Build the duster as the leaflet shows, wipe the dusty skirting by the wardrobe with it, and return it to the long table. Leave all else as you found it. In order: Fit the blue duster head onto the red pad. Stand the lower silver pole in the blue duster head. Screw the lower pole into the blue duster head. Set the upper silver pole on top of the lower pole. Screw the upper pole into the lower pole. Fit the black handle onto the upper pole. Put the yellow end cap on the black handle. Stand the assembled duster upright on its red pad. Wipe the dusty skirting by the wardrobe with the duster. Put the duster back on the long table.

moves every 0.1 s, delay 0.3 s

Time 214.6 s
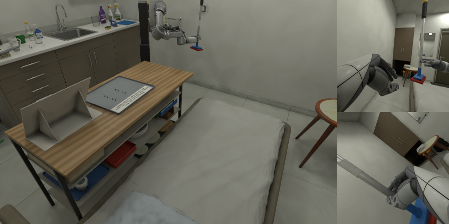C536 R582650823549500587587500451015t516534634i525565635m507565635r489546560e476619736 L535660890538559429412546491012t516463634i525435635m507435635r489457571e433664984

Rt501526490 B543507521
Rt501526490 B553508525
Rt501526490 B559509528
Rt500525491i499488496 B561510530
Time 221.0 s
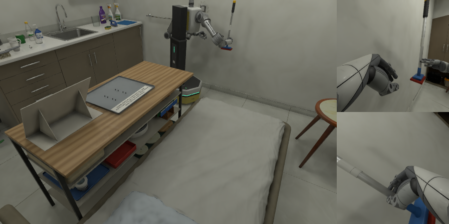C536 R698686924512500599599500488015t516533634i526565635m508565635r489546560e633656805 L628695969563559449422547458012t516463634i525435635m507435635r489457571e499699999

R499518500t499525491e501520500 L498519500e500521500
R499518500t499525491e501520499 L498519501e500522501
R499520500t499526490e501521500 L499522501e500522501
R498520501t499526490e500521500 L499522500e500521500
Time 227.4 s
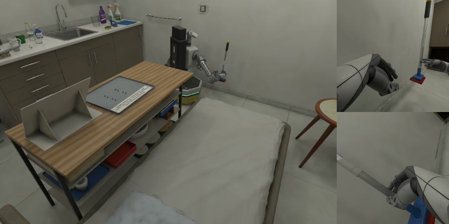C536 R697801924512500599599500488015t516534634i526565635m507565635r489546560e633770805 L628810969563559449422547458012t516463634i525435635m507435635r489457571e500815999

Rt498526490m499488494 L499500500
Rt498526490
Rt498525491
Rt498526491 B501499500
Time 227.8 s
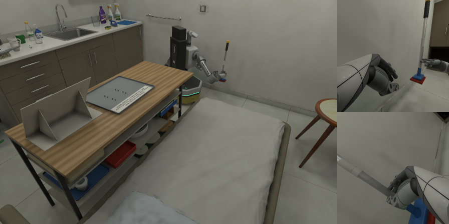C536 R697801924512500599599500488015t516534634i525565635m508565635r489546560e633771805 L628811969563559449422547458012t516463634i525435635m507435635r489457571e500815999

Rt498526490 B506493500
Rt498526490 B513484500
R501500500t498526490 B520473500
Rt498527490i498488496m498487494 B527465499
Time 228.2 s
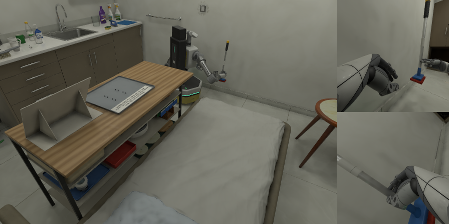C536 R698801924512500599599500488015t516534634i525565635m508565635r489546560e635771804 L629811969563559449422547458012t516463634i525435635m507435635r489457571e501815999

Rt498528489 B532457499
Rt498528489 B537452499
Rt498527489 B539449499
Rt498527489i499487495 B541448499
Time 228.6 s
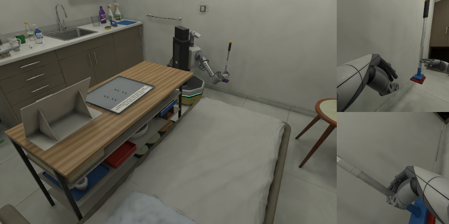C536 R712801918512500599599500488015t516534634i525565635m507565635r489546560e650771797 L642811963563559449422547458012t516463634i525435635m507435635r489457571e517815999

Rt498527489m500486494 B540448499
Rt498528489 B538450499
Rt498528489 B535455499
Rt498528489 B530461500
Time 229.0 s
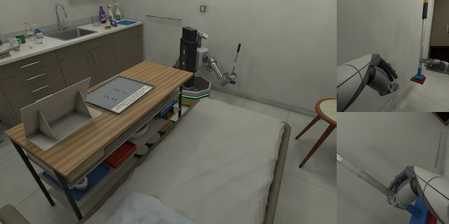C536 R737801907512500599599500488015t516534634i525565635m506565635r489546560e675770786 L668811952563559449422547458012t516463634i525435635m507435635r489457571e543815999

Rt498528489 B525468500
Rt498527490i498489496 B517477500
Rt498526490m498487494 B510487499
Rt497526490 B504494500
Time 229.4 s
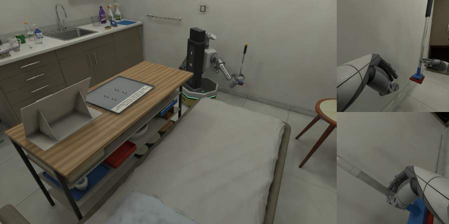C536 R758801897512500599599500488015t516534634i526565635m508565635r489546560e695770777 L689811942562559449422546458012t516463634i525435635m507435635r489457571e562815991

Rt497526490 B506492500
Rt497526490 B513483500
Rt498526490 B521472499
Rt498526490 B527464499
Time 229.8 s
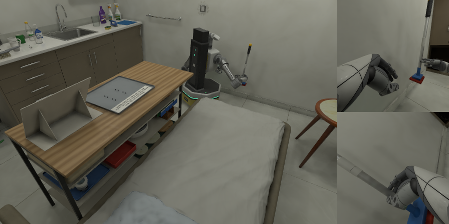C536 R764801895512500599599500488015t516534634i526565635m507565635r489546560e700771775 L695811940563559449422547458012t516463634i525435635m507435635r489457571e567815988

Rt498526490 B533457499
Rt498526490 B537452500
Rt498526490m499487493 B539448500
Rt498526490 B540447499
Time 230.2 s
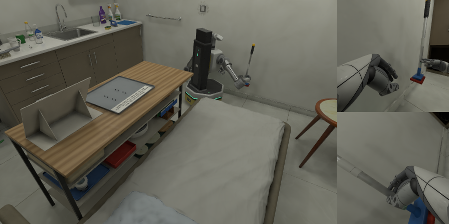C536 R778801888513500599599500487015t516534634i526565635m507565635r489546560e715771767 L709811933562559448422547458012t516463634i525435635m507435635r489457571e584815981

Rt498526490 B539447499
Rt498527490 B538450499
Rt498528489i497488495m499486493 B534454499
Rt498529488 B529461499
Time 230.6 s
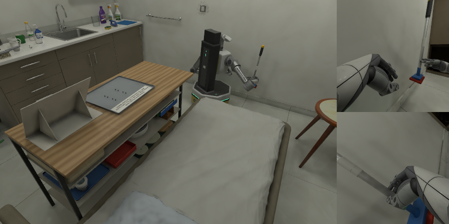C536 R803801876513500599599500487015t516534634i526565635m507565635r489546560e740771756 L734811922562559448422547459012t516463634i525435635m507435635r489457571e609815970

Rt498529488i498487495 B523469500
Rt498531487i498485495m500485493 B517478500
Rt499532486i498484494m500484492 B509488500
Rt499532486
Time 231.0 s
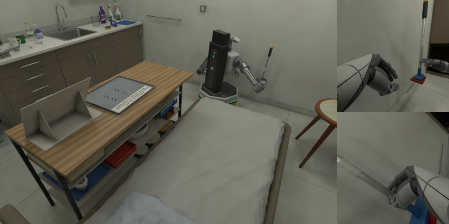C536 R823801866513500599599500487015t516534634i525566635m506565634r489546560e759770747 L755811912562559448422546459012t516463634i525435635m507435635r489457571e628815961

Rt498532486
Rt498530488i498486495m498485493
Rt498529488
Rt498528489i498487495m499486493
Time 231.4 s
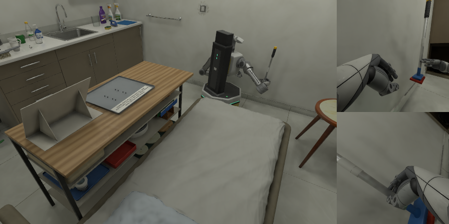C536 R828801864513500599599500487015t516534634i525565635m508565634r489546560e763770745 L760811909562559448422547459012t516463634i525435635m507435635r489457571e632815959

Rt497528489
Rt497528489
Rt497528489
Rt497527490i498488496m499487494
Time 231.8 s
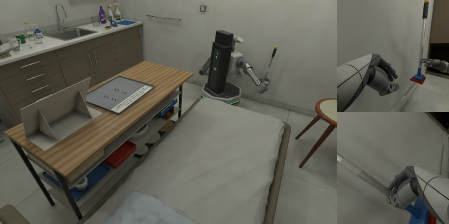C536 R828801864513500599599500487015t516534634i525565635m507565634r489546560e763771745 L760811910562559448422547459012t516463634i525435635m507435635r489457571e632815959

Rt497527490
Rt497528489
Rt497527490
Rt497527490
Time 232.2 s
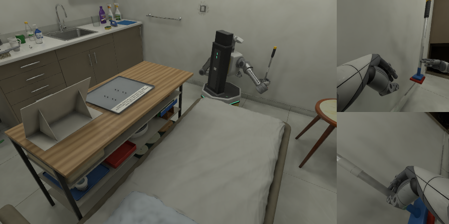C536 R828801864513500599599500487015t516534634i525565635m508565634r489546560e763771745 L760811909562559448422547459012t516463634i525435635m507435635r489457571e632815959

Rt497526490
Rt497526490
Rt497526490
Rt497527490
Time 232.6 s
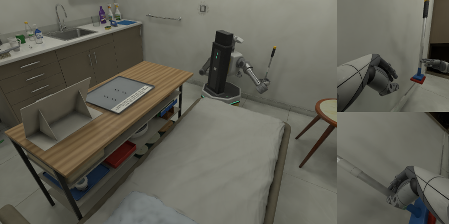C536 R828801864513500599599500487015t516534634i525565635m508565634r489546560e763771745 L760811909562559448422547459012t516463634i525435635m507435635r489457571e632815959

Rt497527490
Rt497527490
Rt497527490
Rt497527490
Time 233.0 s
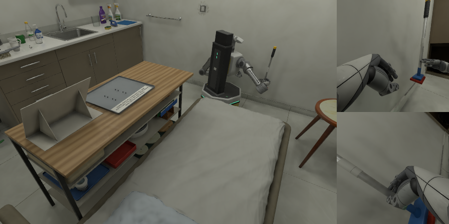C536 R828801864513500599599500487015t516534634i525565635m508565634r489546560e763771745 L760811909562559448422547459012t516463634i525435635m507435635r489457571e632815959

Rt497527490
Rt497527490
Rt497527490
R500501501t497527490
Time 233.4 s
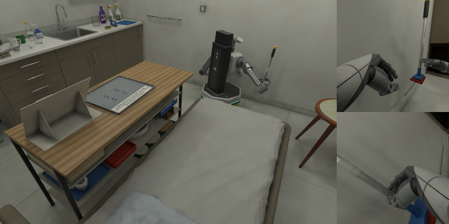C536 R828801864513500599599500487015t516534634i525565635m508565634r489546560e763771745 L760811909562559448422547459012t516463634i525435635m507435635r489457571e632815959

R501508503t497527490
R503519506t497527490i499489496
R506533510t497527490
R509543513t497527490
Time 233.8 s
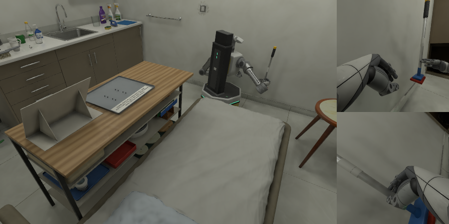C536 R829802864513500599599500487015t516534634i525565635m508565634r489546560e762772746 L760811909562559448422547459012t516463634i525435635m507435635r489457571e632815959

R510549515501500499500t497526490
R511552515t497526490
R510553515t497526490e492541534
R509551513t497527490e506527530
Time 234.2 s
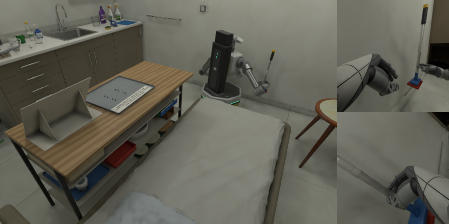C536 R832817869513499599599500487015t516534634i526565635m508565635r489546560e757791755 L760811910562559448422546459012t516463634i525435635m507435635r489457571e632815959

R507548510t497527490
R505541508t497527490
R503529505t497526490
R501518503t497526490
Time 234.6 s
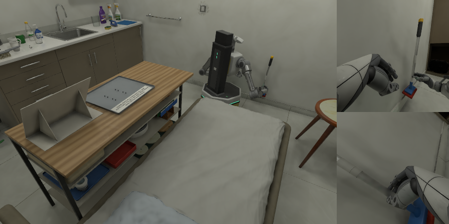C536 R836839875512498599599499488015t516534634i526565635m508565635r489546560e758804768 L760811910562559448422546459012t516463634i525435635m507435635r489457571e632815959

R500511501500500500500t497526490
R501505501t497527490
Rt497527490
R500501500t497527490
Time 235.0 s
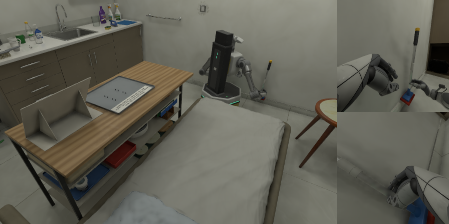C536 R837851877513498599599499487015t516534634i526565635m508565635r489546560e761807774 L760811910562559448422547459012t516463634i525435635m507435635r489457571e632815959

Rt497527490
Rt497527490
Rt497526490
Rt497526490
